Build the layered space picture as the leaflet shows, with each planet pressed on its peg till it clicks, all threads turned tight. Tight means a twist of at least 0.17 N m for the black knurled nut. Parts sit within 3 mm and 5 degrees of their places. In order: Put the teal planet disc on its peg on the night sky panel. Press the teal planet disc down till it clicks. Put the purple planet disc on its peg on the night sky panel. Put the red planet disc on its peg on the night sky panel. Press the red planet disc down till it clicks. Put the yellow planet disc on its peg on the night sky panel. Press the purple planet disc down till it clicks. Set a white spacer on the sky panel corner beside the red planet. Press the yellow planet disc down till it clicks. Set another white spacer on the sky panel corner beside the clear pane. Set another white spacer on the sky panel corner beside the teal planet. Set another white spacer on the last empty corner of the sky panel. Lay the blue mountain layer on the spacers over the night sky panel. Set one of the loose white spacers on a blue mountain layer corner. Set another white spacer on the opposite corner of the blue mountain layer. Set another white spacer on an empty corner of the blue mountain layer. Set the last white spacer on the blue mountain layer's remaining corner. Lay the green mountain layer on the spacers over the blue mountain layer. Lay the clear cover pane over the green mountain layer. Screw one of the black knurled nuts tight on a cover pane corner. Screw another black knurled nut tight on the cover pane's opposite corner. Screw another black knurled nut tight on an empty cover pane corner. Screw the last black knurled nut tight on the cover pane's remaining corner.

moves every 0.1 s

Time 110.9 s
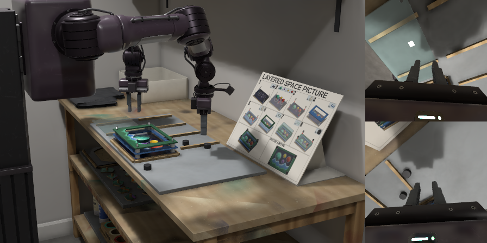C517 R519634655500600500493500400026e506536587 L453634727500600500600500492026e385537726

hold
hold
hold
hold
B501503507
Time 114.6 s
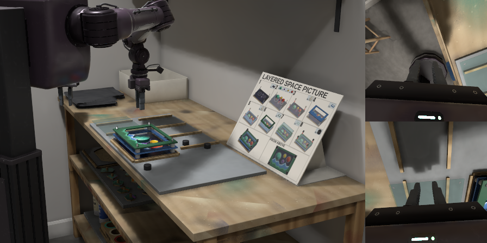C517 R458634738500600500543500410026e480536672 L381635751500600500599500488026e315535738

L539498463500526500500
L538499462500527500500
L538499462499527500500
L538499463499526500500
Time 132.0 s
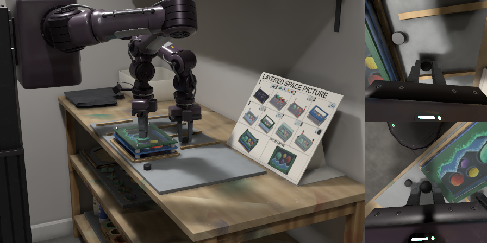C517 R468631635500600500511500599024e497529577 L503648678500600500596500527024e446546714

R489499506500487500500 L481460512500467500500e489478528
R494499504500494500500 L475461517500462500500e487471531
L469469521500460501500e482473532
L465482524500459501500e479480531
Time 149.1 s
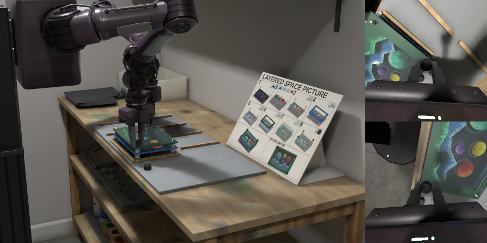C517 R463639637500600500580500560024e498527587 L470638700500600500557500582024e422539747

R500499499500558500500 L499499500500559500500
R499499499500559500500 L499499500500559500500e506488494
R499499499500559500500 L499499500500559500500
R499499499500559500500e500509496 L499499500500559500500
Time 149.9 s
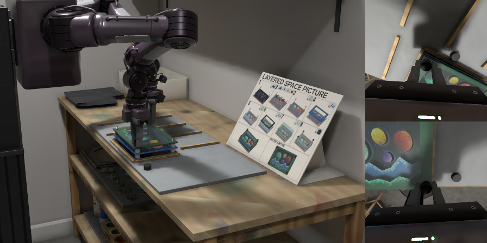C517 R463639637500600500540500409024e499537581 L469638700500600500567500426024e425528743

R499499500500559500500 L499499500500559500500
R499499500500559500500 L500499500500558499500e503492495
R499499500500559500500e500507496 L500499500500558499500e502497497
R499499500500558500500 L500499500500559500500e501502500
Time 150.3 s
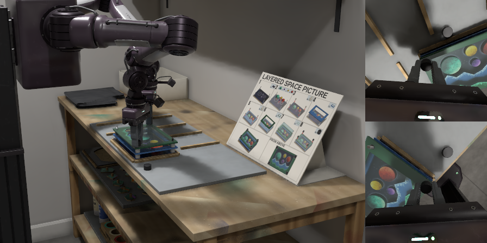C517 R464639637500600500453500412024e498542579 L469638700500600500484500401024e427523741

R499499500500558500500e500498501 L500499500500559500500
R499499500500559500500e500496501 L500499500500559500500e501500499
R499499500500559500500 L500499500500559500500e500504501
R499499500500559500500e500499500 L499499500499559500500e500501500
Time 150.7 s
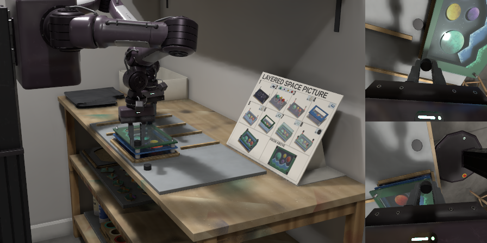C517 R463639637500600500402500481024e498542579 L469638700500600500413500451024e427524741

R499499500500559500500e500496501 L499499499499558500500e500501500
R499499500500559500500 L499499499500558500500
R499499500500555500510e500506496 L499499499500556500510
R499499500500539500507 L499499499500540500507e503494495
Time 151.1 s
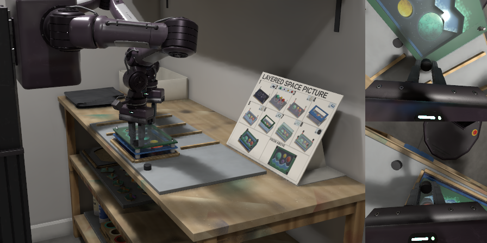C517 R463639637500600500420500560024e498543579 L469638700500600500405500533024e427521739

R499499500500522500500 L499499500500522500500
R499499500500509500500 L499499500500509500500
L499499500
R499499499500500500500 L499499499500500500500
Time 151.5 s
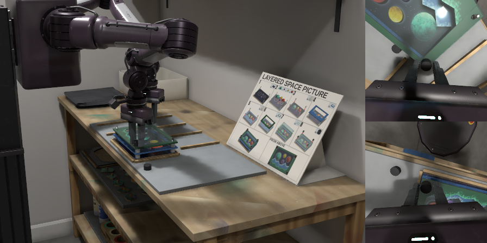C517 R463639637500600500429500570031e498544579 L469638700500600500410500544031e427521739

hold
hold
hold
R499499500500475500500 L499499500500475500500
R499499500500450500500e501492503 L499500500500450500500
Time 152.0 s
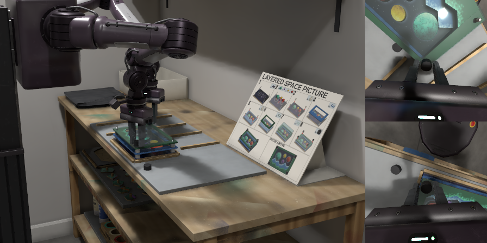C517 R464638637500600500419500559031e498543578 L470638699500600500405500530031e427522740

R499500500500442500500 L498500501500442500500
R499500500500442500500e502490504 L498500500500441500500
R499500499500442500500 L499499500500441500500
R498499500500441500500 L499499500500442500500
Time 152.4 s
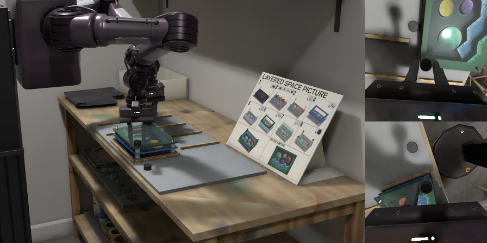C517 R464639637500600500403500474031e498539580 L470638700500600500417500444031e425529744

R499499500500441500500e500489506 L499499500500442500500e498513503
R499499500500441500500 L499500499501441500500
R499499499500441500500e500488504 L500499499501441500500
R499500499501442500500 L499499500500441500500
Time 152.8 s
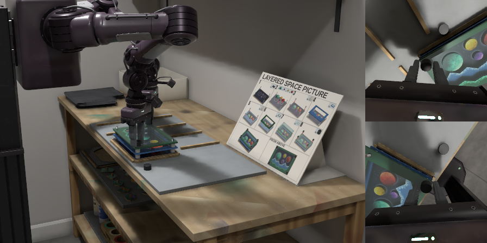C517 R463638637500600500461500408031e498534583 L470638700500600500492500400031e423534746

R499500500500442500500 L499500500500442499500
R499499500500441500500e499487508 L498500499500442500500
R500499500500441500500 L499499499500441500500
R499500499500442500500 L499499500500441500500e500509500
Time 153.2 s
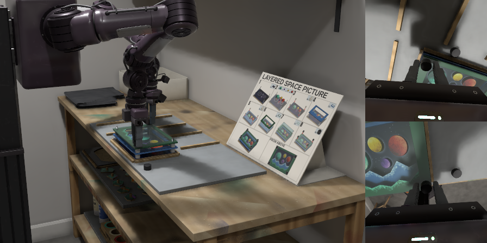C517 R464638637500600500537500407031e498529586 L469638700500600500565500424031e421541748

R499500499500442500500 L499500500501442500500
R499499499501441500500e499495502 L499499499500442500500e502501499
R499499500501441500500e500498499 L499500499500441500500
R499500500500442500500 L499499499500441500500e503497498
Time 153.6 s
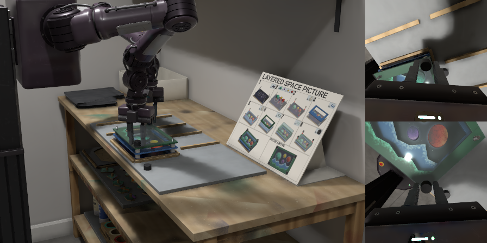C517 R463639637500600500598500482031e498527587 L470638700500600500599500514031e421542748

R499500499500442500500e500502499 L498500500500442500500
R500499499500441500500 L499499500500442500500e501504499
R499499499500441500500e500500499 L499499499500441500500e502500498
R499499500500445500469e501504497 L500499499500444500469
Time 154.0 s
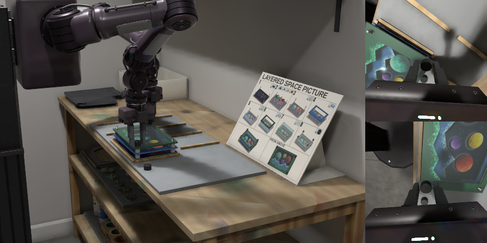C517 R463639637500600500575500566031e498526588 L469638700500600500550500586031e421542748

R499500500500461500500 L499499500500461500500
R499500500500482500500 L499500500500483500500
R499499500500516500500 L499500500500516500500
R499499499500545500500 L499499499500544500500e505489497
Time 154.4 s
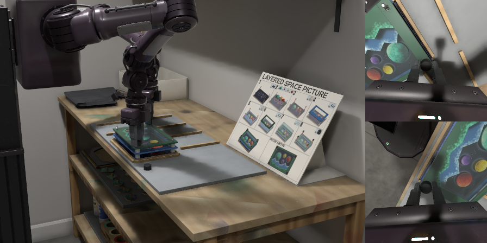C517 R463639637500600500558500582024e498527587 L469638700500600500529500596024e421543748

R499499499500556500500 L499499500500556500500
R500499499500558500500 L499499500500559500500
R499499499500559500500e501510494 L499499500500559500500e505489495
R499499499500559500500 L499499500500558500500
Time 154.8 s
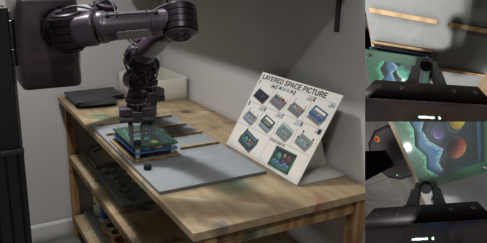C517 R463639637500600500600500508024e498533584 L469638700500600500592500539023e422537747

R499499499500559500500 L499499500500559500500e506486494
R499499499500559500500 L499499500500559500500
R499499499500558500500 L499499500500559500500
R499499499500558500500e500507496 L499498500500559500500e505486494
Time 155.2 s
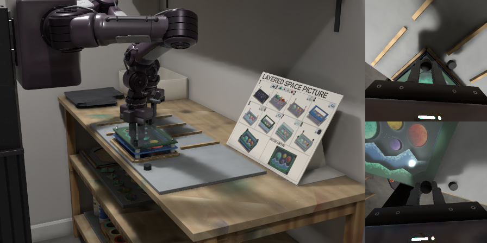C517 R464639637500600500568500427024e498538581 L469638700500600500588500452023e424532745

R499499499500559500500 L499498500500558500500
R499499499500559500500 L499498500500558500500
R499499499500559500500 L499498500500559500500e506485491
R499499500500559500500e500506497 L500498500500559500500
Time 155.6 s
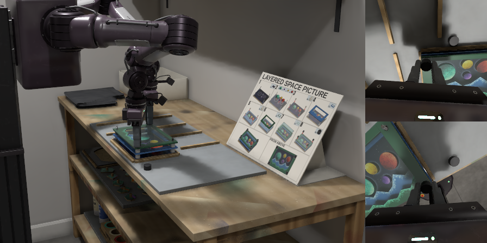C517 R464639637500600500485500401024e498542579 L469638700500600500518500402023e426525742

R499499500500559500500e500496502 L499498500500559500500e502495497
R499499500500559500500 L499498500500559499500e499503502
R499499500500558500500 L500499500499559500500
R499499500500558500500e500499500 L499499500499558500500e501498498
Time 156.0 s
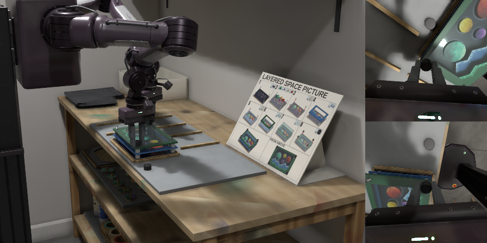C517 R464639637500600500414500450024e498543578 L469638700500600500434500425023e427523741

R499499500500559500500e501493503 L499498499500559500500e500500500
R499499500500559500500 L499498500500559500500e500503501
R499499500500559500500 L499498500500559500500
R499499500500555500510 L499498500500555500510
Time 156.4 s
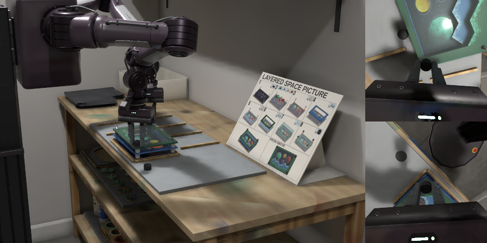C517 R463639637500600500407500536024e498543579 L469638700500600500400500505023e427523741

R499499500500540500507e500504498 L499498499500540500508
R499498499500522500500 L499498499500522500500
R499498500500509500500 L499498500500509500500
R499499500 L499498500
